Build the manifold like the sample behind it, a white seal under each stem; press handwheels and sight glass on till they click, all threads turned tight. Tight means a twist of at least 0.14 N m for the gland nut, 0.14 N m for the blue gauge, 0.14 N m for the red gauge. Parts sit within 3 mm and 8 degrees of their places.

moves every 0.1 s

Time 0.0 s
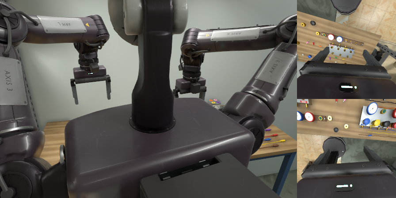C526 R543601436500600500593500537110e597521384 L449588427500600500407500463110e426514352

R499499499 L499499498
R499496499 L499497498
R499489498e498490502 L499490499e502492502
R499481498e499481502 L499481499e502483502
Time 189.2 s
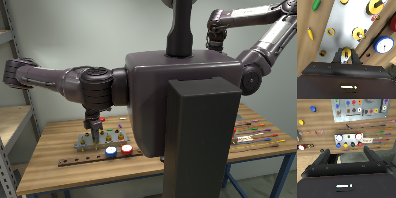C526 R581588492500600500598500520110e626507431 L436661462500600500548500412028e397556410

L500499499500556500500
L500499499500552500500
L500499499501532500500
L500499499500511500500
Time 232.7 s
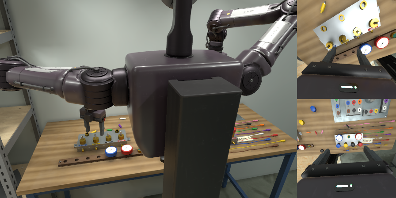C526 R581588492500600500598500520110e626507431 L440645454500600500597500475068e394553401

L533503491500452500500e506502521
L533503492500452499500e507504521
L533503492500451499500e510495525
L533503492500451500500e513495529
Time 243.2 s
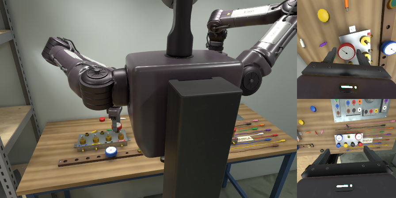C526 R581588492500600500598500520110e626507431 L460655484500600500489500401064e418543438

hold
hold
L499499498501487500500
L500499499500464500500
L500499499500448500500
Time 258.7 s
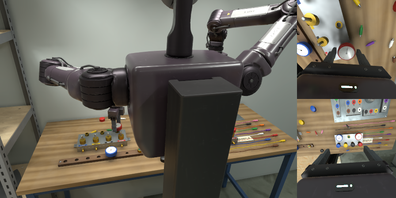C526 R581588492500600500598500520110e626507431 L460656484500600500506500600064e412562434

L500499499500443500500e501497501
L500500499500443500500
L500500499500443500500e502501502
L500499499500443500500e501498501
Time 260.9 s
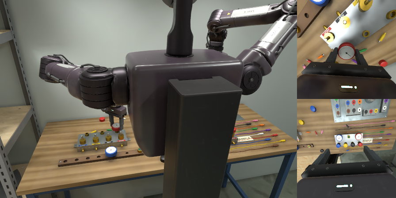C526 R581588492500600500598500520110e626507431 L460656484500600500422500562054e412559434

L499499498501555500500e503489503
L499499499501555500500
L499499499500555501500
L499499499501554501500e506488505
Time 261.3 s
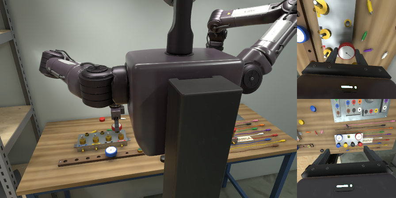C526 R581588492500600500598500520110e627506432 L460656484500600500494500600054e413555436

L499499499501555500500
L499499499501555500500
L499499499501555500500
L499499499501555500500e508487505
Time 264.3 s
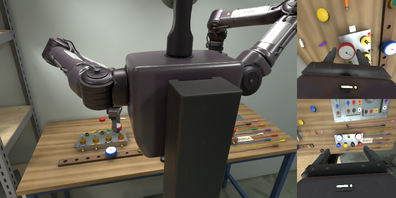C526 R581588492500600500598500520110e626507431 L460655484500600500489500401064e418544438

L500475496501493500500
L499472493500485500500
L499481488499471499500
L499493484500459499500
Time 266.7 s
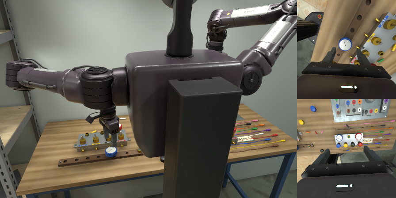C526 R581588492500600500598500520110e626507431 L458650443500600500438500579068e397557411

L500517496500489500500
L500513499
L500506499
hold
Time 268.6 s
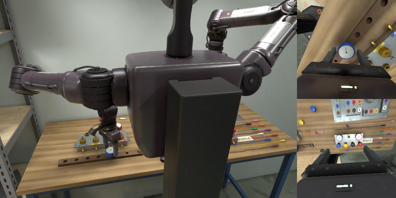C526 R581588492500600500598500520110e626507431 L458663443500600500431500572068e398563413

hold
hold
L500500499500500500483
hold
hold
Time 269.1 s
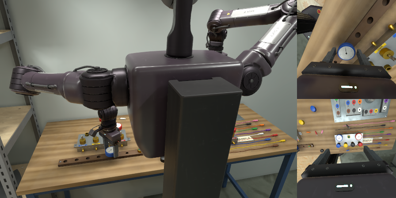C526 R581588492500600500598500520110e626507431 L458664443500600500431500572068e398563413

hold
hold
L500499499
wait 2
L500492499
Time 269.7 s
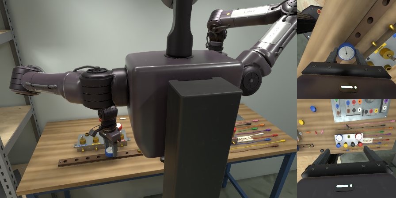C526 R581588492500600500598500520110e626507431 L458664443500600500431500572054e398563413

L500483499
L500470499
L499460501
Re498498502 L491458509e497476492
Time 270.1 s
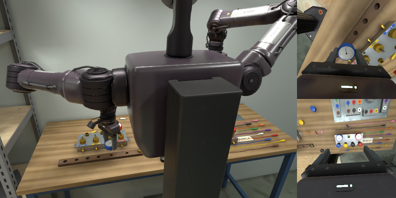C526 R581588492500600500598500520110e626507431 L458652443500600500431500572054e397558410

L481463519e497472491
L471477530e499477493
L463490539e499486496
L459497543e501494502
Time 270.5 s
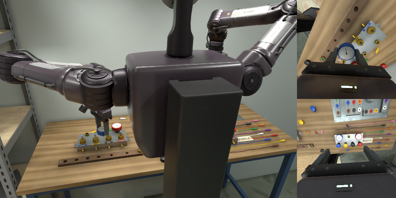C526 R581588492500600500598500520110e626507431 L446641456500600500431500572054e396549407

L459499543e503497508
L461499541e505498513
L465500537e506498515
L474508527e507501516
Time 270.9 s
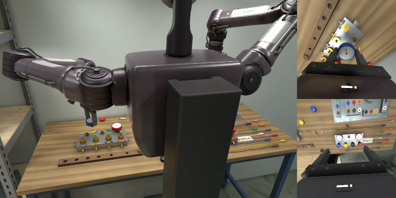C526 R581588492500600500598500520110e626507431 L428641474501600500431501572054e398548411

L483516517
L492516508
L498511501
L501506498
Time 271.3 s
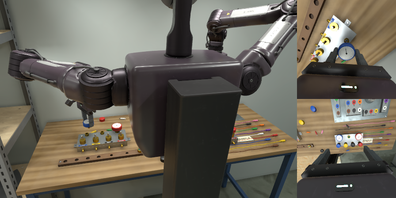C526 R581588492500600500598500520110e626507431 L423647479500600500431500572054e399550415

hold
hold
hold
hold
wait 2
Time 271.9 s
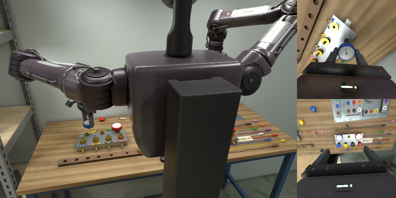C526 R581588492500600500598500520110e626507431 L424648479500600500431500572054e399550415

L498502496
L495506494
L493510492
L493511492
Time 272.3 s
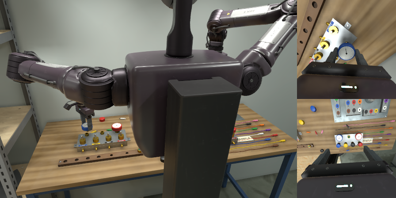C526 R581588492500600500598500520110e626507431 L421652477500600500431500572054e398551413

L495509494
L498506498
L500505499
L501504499
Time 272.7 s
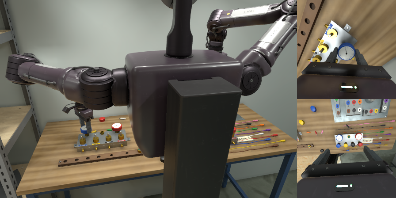C526 R581588492500600500598500520110e626507431 L420655476501600500431500572055e398553413

hold
hold
L500501499501523500500
L500501499501547500500e503493505
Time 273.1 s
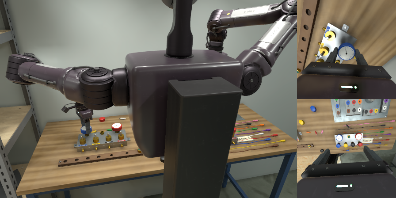C526 R581588492500600500598500520110e626507431 L420655476501600500450500587054e398553413

L500501500501555500500
L500500500501556500500e501499502
L500500500501556501500
L500500500501556500500
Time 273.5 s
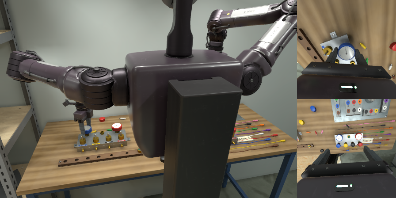C526 R581588492500600500598500520110e626507431 L420655476500600500533500595054e398551414

L500500500501555500500e501501502
L500500500501555500500
L500500500501556500500e501502502
L500500500501556500500
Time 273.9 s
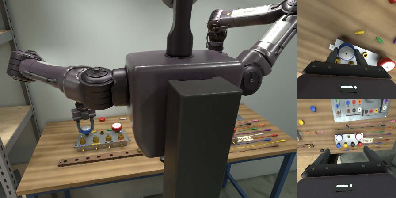C526 R581588492500600500598500520110e626507431 L420655476500600500592500538054e399551414

L500500500501555500500
L500500500501555500500e499503499
L501500499501556500500
L501500499501556500500
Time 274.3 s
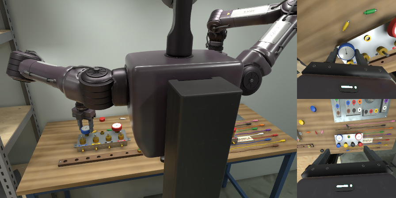C526 R581588492500600500598500520110e626507431 L421655476500600500590500456054e399551414

L501500499500555500500e500501501
L501500499500555500500
L500500499500556500500e501501502
L500500499500552500500
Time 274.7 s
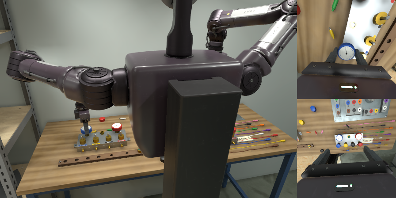C526 R581588492500600500598500520110e626507431 L421655476500600500527500404054e399550414

L500500499500532500500
hold
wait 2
L500500499500500500510
hold
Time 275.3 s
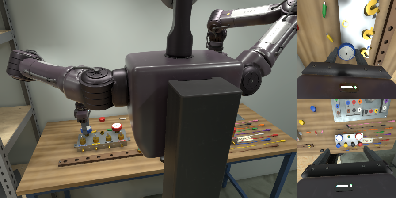C526 R581588492500600500598500520110e626507431 L421655476500600500508500400054e399550414

hold
hold
L501499499500487500500
L501499499500464500500
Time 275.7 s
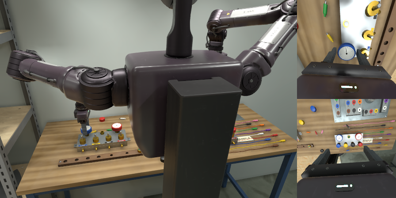C526 R581588492500600500598500520110e626507431 L421655476500600500516500401064e399550414

L500499499500448500500
L500499499500443500500
L500499499500443500500
L500499499501443500500
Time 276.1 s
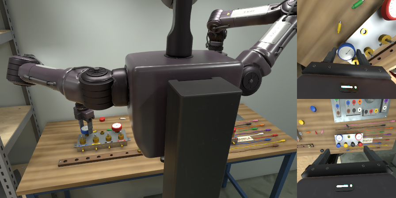C526 R581588492500600500598500520110e626507431 L420655476500600500584500445064e398554413

L500499499500443500500e501505501
L501499499500443500500
L501499499500443500500
L500500499500443500500
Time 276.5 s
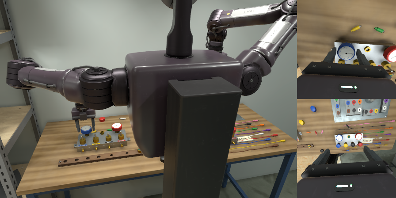C526 R581588492500600500598500520110e626507431 L421655476500600500596500529064e397557412

L500499499500443500500e500504502
L500499499500443500500
L500499499500443500500
L500499499500443500500
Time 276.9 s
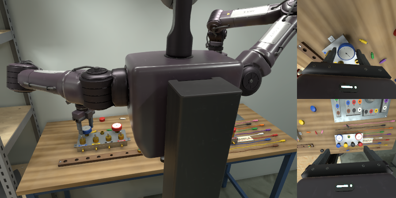C526 R581588492500600500598500520110e626507431 L420655476500600500539500592064e397559411

L501499499500443500500
L501500499500444500500e501503502
L500500499500443500500
L500499499500443500500
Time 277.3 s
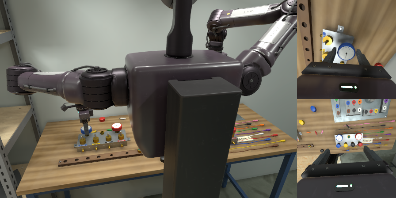C526 R581588492500600500598500520110e626507431 L420655476500600500455500589064e397561410

L501499499500443500500
L501499499500443500500
L500499499500443499500e501503502
L500499499500443499500
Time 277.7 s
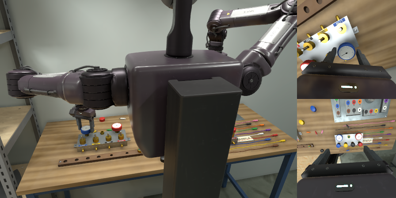C526 R581588492500600500598500520110e626507431 L420655476500600500403500523064e397564410

L500499499500443500500
L501500498500443500500
L501499499500456500500
L500499499500479500500
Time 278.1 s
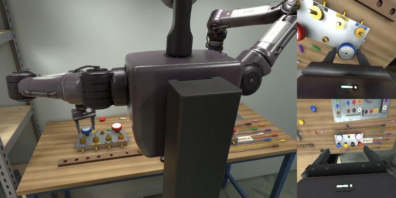C526 R581588492500600500598500520110e626507431 L420655476500600500416500446064e397566409

hold
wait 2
L501499499500500500487
hold
hold
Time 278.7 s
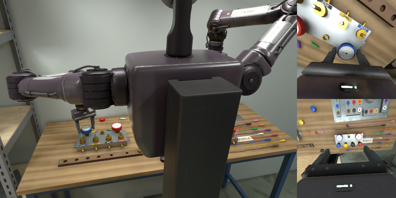C526 R581588492500600500598500520110e626507431 L421655476500600500418500442064e397566409

hold
hold
hold
L500499500500513500496e501495504
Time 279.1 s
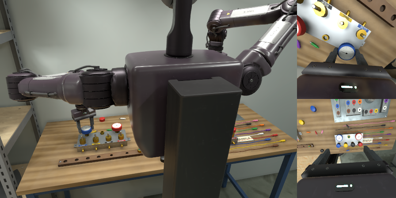C526 R581588492500600500598500520110e626507431 L421655476500600500417500445055e397566409

L500499500500537500500
L500499500501552500500
L500499500501556500500
L500499500500557500500
